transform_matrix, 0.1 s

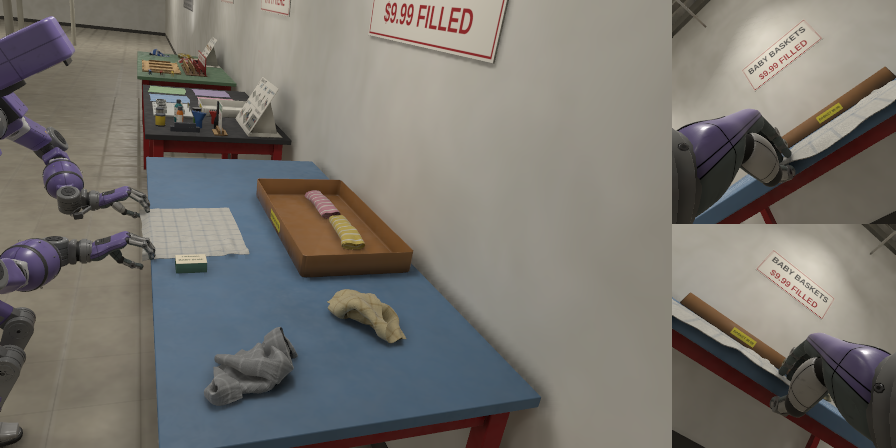R 492 -150 -8, 79 1 -62, 62 1 79, 35, tips 15 23 124, 21 72 125, 4 72 126, -13 71 122. L 492 176 1, 79 1 -61, -61 -1 -79, 13, tips 15 -33 124, 21 -61 126, 4 -61 126, -13 -60 122. Base. Camera 480 -1549 694, 35 86 -37, 94 -33 12
right matrix: -0.012 0.617 0.787 0.492 1.000 0.012 0.006 -0.150 -0.006 0.787 -0.617 -0.008; gripper: 0.035; thumb: 0.015 0.023 0.124; index: 0.021 0.072 0.125; middle: 0.004 0.072 0.126; ring: -0.013 0.071 0.122
left matrix: 0.010 -0.611 0.792 0.492 -1.000 -0.005 0.008 0.176 -0.001 -0.792 -0.611 0.001; gripper: 0.013; thumb: 0.015 -0.033 0.124; index: 0.021 -0.061 0.126; middle: 0.004 -0.061 0.126; ring: -0.013 -0.060 0.122
base: 0.000 0.000 0.000

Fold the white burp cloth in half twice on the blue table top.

right matrix: -0.011 0.620 0.785 0.495 1.000 0.012 0.005 -0.149 -0.006 0.785 -0.620 -0.003; gripper: 0.026; thumb: 0.015 0.027 0.124; index: 0.021 0.067 0.125; middle: 0.004 0.067 0.125; ring: -0.013 0.065 0.122
left matrix: 0.009 -0.614 0.789 0.495 -1.000 -0.005 0.007 0.176 -0.001 -0.789 -0.614 0.003; gripper: 0.004; thumb: 0.015 -0.038 0.124; index: 0.021 -0.055 0.126; middle: 0.004 -0.056 0.125; ring: -0.013 -0.054 0.122
